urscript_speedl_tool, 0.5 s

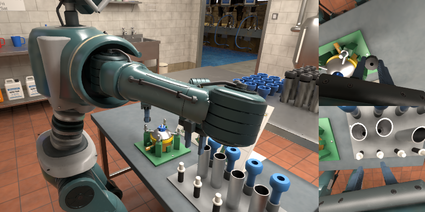R 119 416 606, 0 100 0, 68 0 -73, 44. L -58 487 959, 0 100 0, 2 0 100, 30. Base. Camera 601, 0 40 92, 100 -1 0

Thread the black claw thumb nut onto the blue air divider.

speedl(in_tool([0.000, 0.000, 0.000, 0.00, 0.00, 0.00]), a=5) # right
rq_move(153) # right
speedl(in_tool([-0.116, -0.140, -0.093, -0.01, 0.01, -0.39]), a=5) # left
rq_move(255) # left
set_base([0.000, 0.000, 0.000])
